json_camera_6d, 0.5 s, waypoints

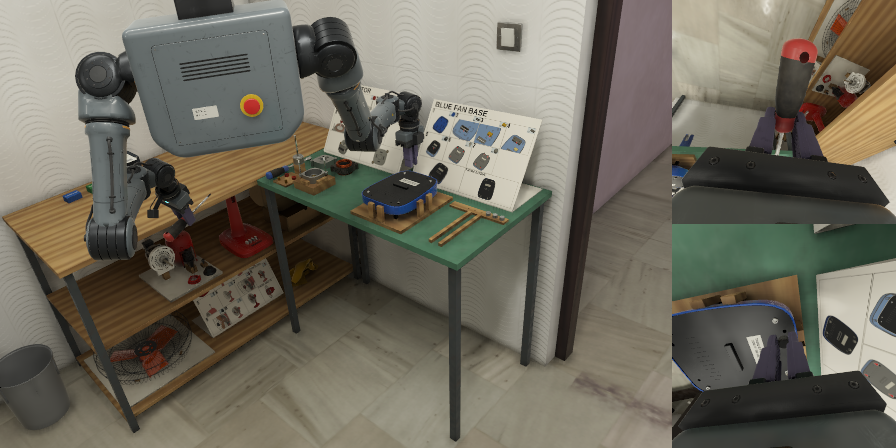R 259 -214 1907, 11 85 51, 72 -42 55, 14. L -457 -18 1689, 15 59 79, -82 -37 43, 27. Base. Camera 933, -11 -86 -51
{"right": {"position": [0.259, -0.214, 1.907], "rotation": [-0.686, -0.302, 0.662, 0.719, -0.422, 0.552], "gripper": 0.014}, "left": {"position": [-0.457, -0.018, 1.689], "rotation": [-0.546, 0.720, -0.429, -0.824, -0.367, 0.432], "gripper": 0.027}, "base": [0.000, 0.000, 0.000]}

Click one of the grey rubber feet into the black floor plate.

{"right": {"position": [0.261, -0.204, 1.914], "rotation": [-0.686, -0.302, 0.662, 0.719, -0.422, 0.552], "gripper": 0.000}, "left": {"position": [-0.457, -0.018, 1.689], "rotation": [-0.546, 0.720, -0.429, -0.824, -0.367, 0.432], "gripper": 0.000}, "base": [0.000, 0.000, 0.000]}
